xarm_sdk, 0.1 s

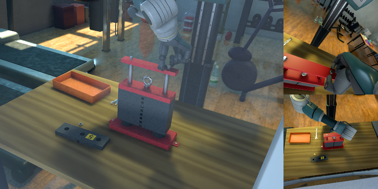R 478 18 1075, 0 -1 -100, -97 26 0, 11, tips 18 28 106, 17 66 108, 6 43 74, -10 40 66, -21 39 59. Base. Camera 1184 241 1395, -80 -35 -49, -44 90 7
arm.set_servo_cartesian([478.0, 17.5, 1075.4, -179.8, -0.3, -105.2])
arm.set_gripper_position(102)
arm.move_thumb(17.7, 28.3, 106.4)
arm.move_index(17.3, 66.2, 108.0)
arm.move_middle(6.5, 43.4, 74.1)
arm.move_ring(-9.8, 40.4, 65.9)
arm.move_little(-21.1, 38.9, 59.5)
base.move(0.0, 0.0, 0.0)

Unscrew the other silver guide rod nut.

arm.set_servo_cartesian([478.4, 16.2, 1076.1, -179.7, 0.4, -134.2])
arm.set_gripper_position(101)
arm.move_thumb(18.6, 28.4, 106.9)
arm.move_index(17.0, 66.0, 107.9)
arm.move_middle(6.4, 43.5, 74.3)
arm.move_ring(-9.9, 40.4, 65.6)
arm.move_little(-20.8, 38.9, 58.8)
